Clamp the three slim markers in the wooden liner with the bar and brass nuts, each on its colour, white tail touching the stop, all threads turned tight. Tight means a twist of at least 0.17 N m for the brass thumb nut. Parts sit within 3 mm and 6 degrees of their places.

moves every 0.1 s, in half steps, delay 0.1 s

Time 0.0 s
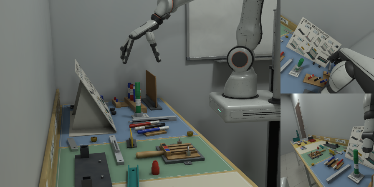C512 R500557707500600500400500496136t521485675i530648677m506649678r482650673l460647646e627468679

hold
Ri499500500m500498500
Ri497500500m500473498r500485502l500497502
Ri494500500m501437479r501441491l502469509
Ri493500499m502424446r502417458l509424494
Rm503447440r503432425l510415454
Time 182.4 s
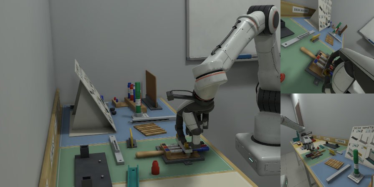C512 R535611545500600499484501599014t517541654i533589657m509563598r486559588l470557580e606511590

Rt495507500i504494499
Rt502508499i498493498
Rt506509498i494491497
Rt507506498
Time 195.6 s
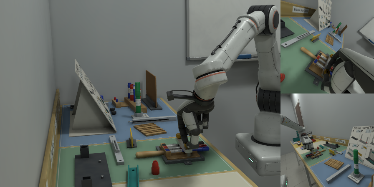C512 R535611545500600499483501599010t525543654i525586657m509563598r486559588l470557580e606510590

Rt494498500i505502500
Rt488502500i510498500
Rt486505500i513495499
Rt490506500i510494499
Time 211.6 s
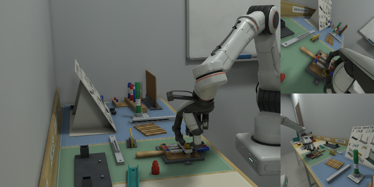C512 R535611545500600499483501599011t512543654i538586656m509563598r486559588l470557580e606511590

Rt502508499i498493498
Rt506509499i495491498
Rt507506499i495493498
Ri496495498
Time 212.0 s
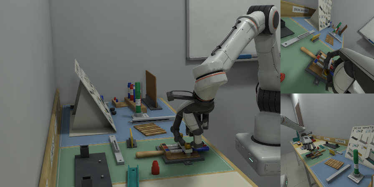C512 R535611545500600499483501599001t511549654i538580656m509563598r486559588l470557580e606511590

Rt507505498i496496497
Rt508505498i495496497
Rt509504498i494496497
Rt509505497i494496497
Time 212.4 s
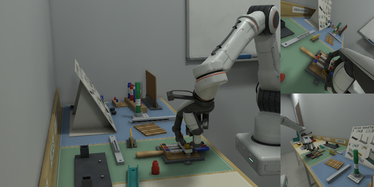C512 R535611545500600499483501599004t515547655i535582657m509563598r486559588l470557580e606511590

Rt509505497i494495497
Rt508506497i495494497
Rt507507497
Rt503499500i498501500
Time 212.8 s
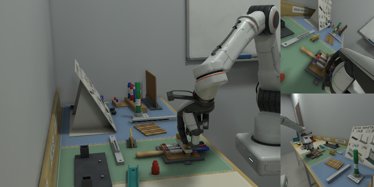C512 R535611546500600499483501599008t523545654i527585657m509563598r486559588l470557580e606511590

Rt502496500i499504500
Rt501495500i499505500
Rt497496500i502503500
Rt492499500i508500500
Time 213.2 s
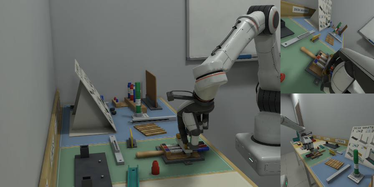C512 R535611545500600499483501599014t525541654i525589657m509563598r486559588l470557580e606511590

Rt487503500i512497500
Rt487506500i512495500
Rt492507499i507494499
Rt500508499i501493498
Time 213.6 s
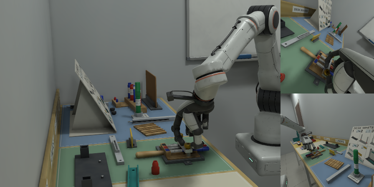C512 R535611545500600499483501599007t509545654i540585657m509563598r486559588l470557580e606511590

Rt505509498i496491497
Rt506508498i495492497
Rt506505499i496495498
Rt507504499i496496498
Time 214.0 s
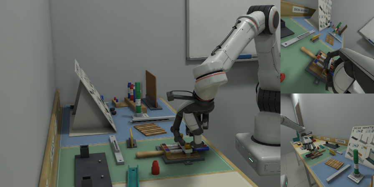C512 R535611545500600499483501599001t511549654i538580656m509563598r486559588l470557580e606511590

R501500503t508504498i495496497
Rt508504498i494496497
Rt509504497i494496497
Rt510505497i494495497
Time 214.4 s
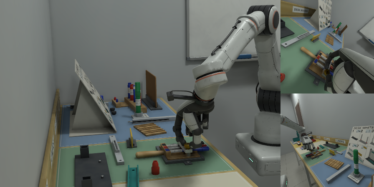C512 R535611545500600499483501599005t515547654i534583656m509563598r486559588l470557580e606511590

Rt510506497i495495497
Ri496494497
Rt507507497
Rt503498500i498502500
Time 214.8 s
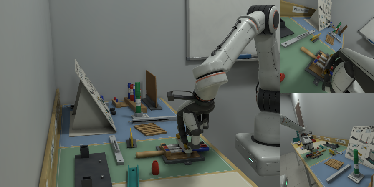C512 R535611546500600499483501599008t522545654i527585656m509563598r486559588l470557580e606511590

Rt503495500i499505500
Rt501495500i501505500
Rt495498500i506502500
Rt489502500i511498500
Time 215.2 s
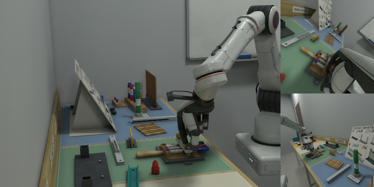C512 R535611545500600499483501599015t524540654i526589656m509563598r486559588l470557580e606511590

Rt486505500i512495500
Rt490506500i509494499
Rt497507500i503494499
Rt503508499i497493498
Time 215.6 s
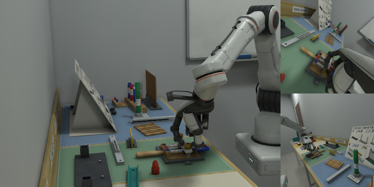C512 R535611545500600499483501599007t509545654i540584656m509563598r486559588l470557580e606511590

Rt506509498i495492498
Rt506506498i496494498
Rt506505498i496495498
Rt507504498
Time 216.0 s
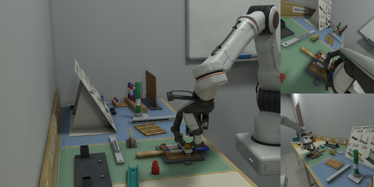C512 R535611545500600499483501599001t511549654i538580656m509563598r486559588l470557580e606511590

Rt509504498i495496497
Rt510504498i494496497
Rt511504498i494496497
Rt511505498i494495497
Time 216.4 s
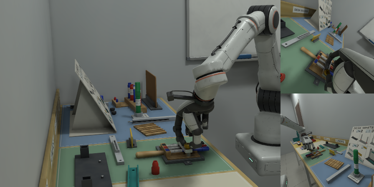C512 R535611545500600499483500599005t515547654i533583657m509563598r486559588l470557580e606511590

Rt511506497i495495496
Ri497494497
Rt507505498i499494497
Rt505501499i499499499
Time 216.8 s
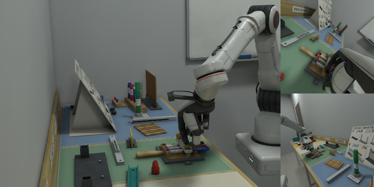C512 R535611546500600499483501599007t520545654i526585656m509563598r486559588l470557580e607510590

Rt504495500i499504500
Rt504495500i500505500
hold
Ri500502500
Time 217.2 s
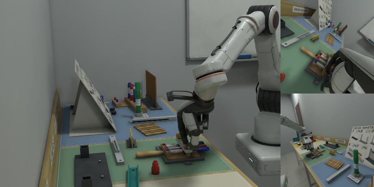C512 R535611545500600499483501599014t525541654i526589656m509563598r486559588l470557580e606511590

Rt500499500
hold
Rt500501500m500500501
Rt499502501i499502500m499499506r500498504l500499503
Rm499499507r500498505l501498504
Rt500503501i500497500r500499505l501498504
